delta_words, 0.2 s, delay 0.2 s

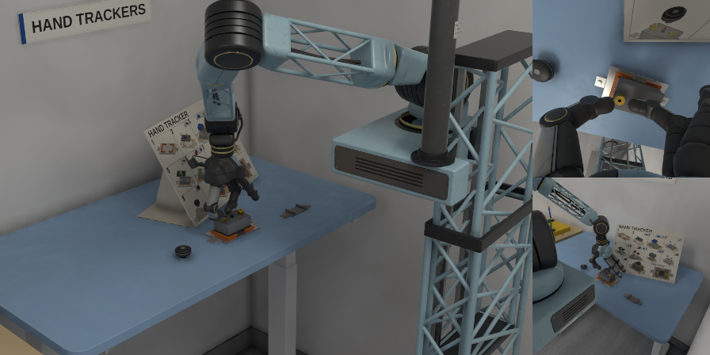R -115 880 1903, 0 100 0, 45 0 89, 20, tips 0 -23 157, 30 124 157, 0 21 160, -30 124 157. Base. Camera 1791, 0 38 93, 100 0 0

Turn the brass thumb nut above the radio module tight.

R left 1 down 1 ccw 34 open 1t500500500i500500500m500500500r500500500
